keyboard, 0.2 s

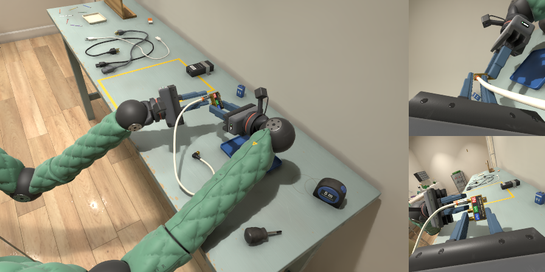R 65 509 660, -64 19 74, 77 10 63, 37. L 18 486 671, 95 -12 29, 23 88 -42, 17. Camera 631, 3 69 72, 100 -4 0

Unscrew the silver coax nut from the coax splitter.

R> x37 L> r1 w1 i16 e2 j13
